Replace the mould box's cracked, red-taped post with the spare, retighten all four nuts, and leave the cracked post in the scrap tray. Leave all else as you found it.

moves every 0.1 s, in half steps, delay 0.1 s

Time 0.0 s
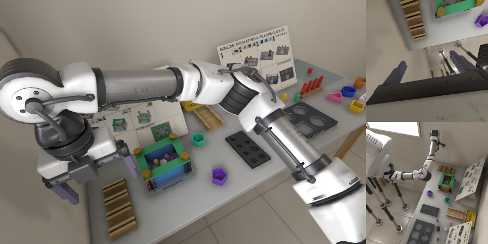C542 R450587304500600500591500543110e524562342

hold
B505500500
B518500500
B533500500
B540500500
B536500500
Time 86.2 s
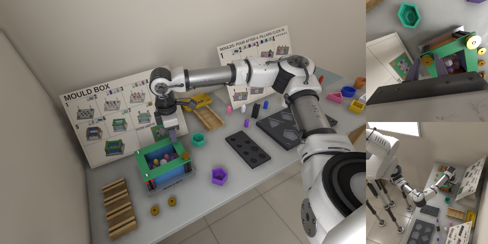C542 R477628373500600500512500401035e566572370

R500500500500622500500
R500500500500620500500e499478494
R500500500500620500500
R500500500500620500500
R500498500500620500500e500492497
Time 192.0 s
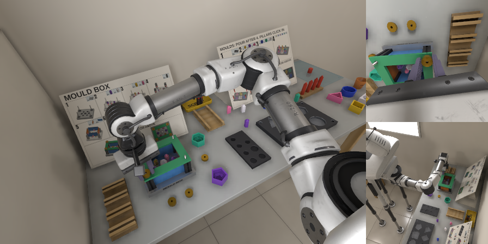C542 R457628335500600500411500455027e540563367

R498498499500620500500e499504502
R498498499500620500500
R500498500500612500515e501482493
R500498500500572500508
hold
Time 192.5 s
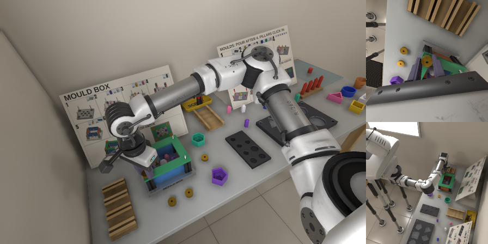C542 R457628335500600500417500555027e540562366

R500498500500504500500
hold
hold
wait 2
R500502500500450500500
R500502500500400500500
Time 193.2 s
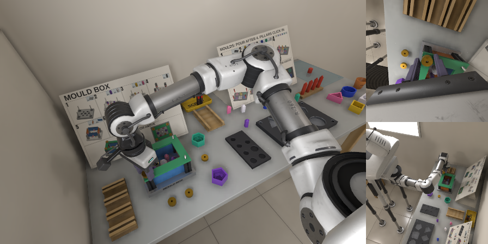C542 R457628335500600500419500559035e540561366

R500500500500380500500
R500500500500380500500
R500500500500380500500
R500500500500380500500
R500500500500380500500
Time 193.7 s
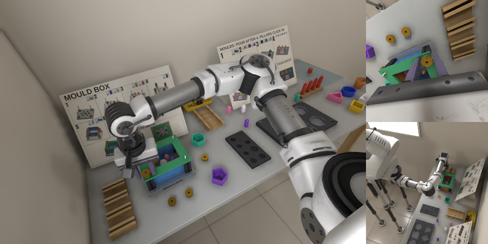C542 R457628335500600500408500462035e540569368

R500500500500378500500
R500500500500378500500e495532506
R500500500500380500500
R500502500500380500500
R500500500500380500500
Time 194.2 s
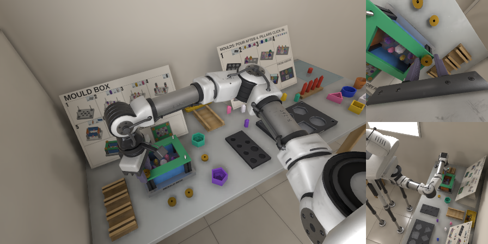C542 R457628335500600500495500400035e538576370

R500500500500380500500
R500500500500378500500
R500500500500378500500
R500500500500380500500
R500500500500380500500e498498499
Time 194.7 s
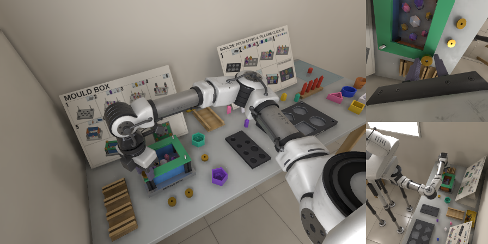C542 R457628335500600500588500452035e538581371

R500500500500380500500e501488498
R500500500500380500500
R500500500500378500500
R500500500501378498500
R500500500501380498500e500496500
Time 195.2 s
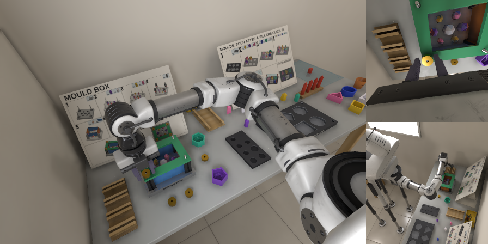C542 R457628335499600500581500558035e538583371

R500500500500380500500e501486498
R500500500500388500465
R500502500500428500500
hold
hold
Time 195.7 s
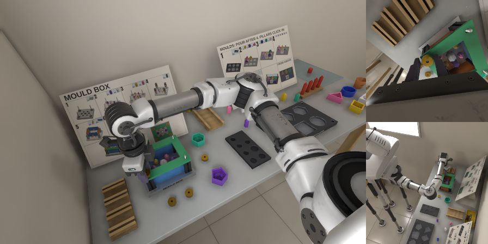C542 R457628335500600500497500600034e538583371

hold
hold
R501498498500508500500
R501500498500550500500
R501500498500594500500
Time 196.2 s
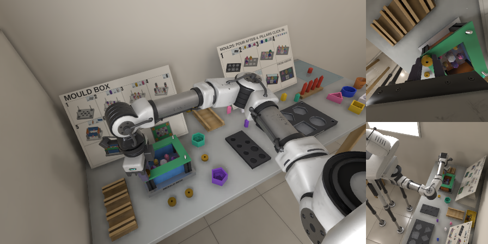C542 R457628335500600500502500600026e538582371

R501500498500616500500
R501500498500622500500
R501500498500624500500
R500500497500624500500
R500500497499622502500
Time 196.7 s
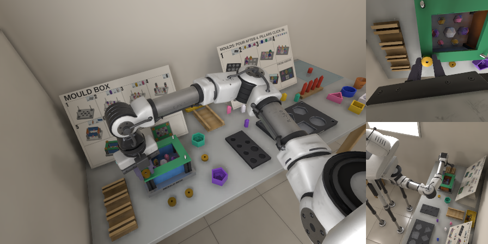C542 R457628335500600501589500546026e539577370

R500500497499622502500
R500500497500622500500
R500500497500622500500
R500500497499622502500
R498500499499622502500
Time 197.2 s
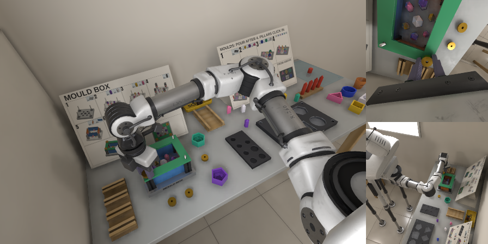C542 R457628335500600500580500440026e540570369

R498500499500622500500
R498500499500622500500
R498500499500622500500e500494497
R498500499500620500500e500502500
R498500499500620500500e500500500
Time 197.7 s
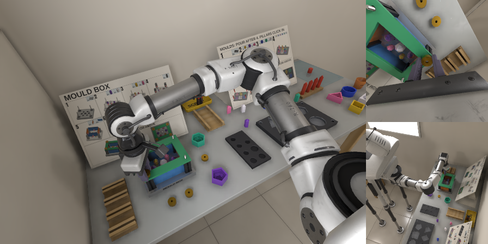C542 R457628335500600500480500402026e540564367

R498500499502620501500e499504502
R500500497502620501500
R500500497500622500500e499504502
R500500497500622500500e499504502
R500500497500620500500
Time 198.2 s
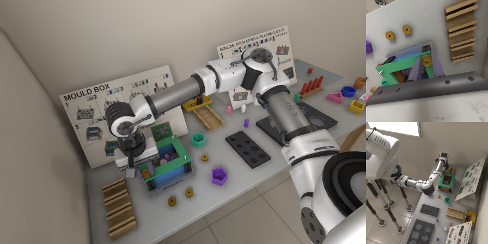C542 R457628335500600500403500476025e540564367

R500500497500620500500e500500500
R500500497500612500514e499506502
R498500499500572500510
hold
hold
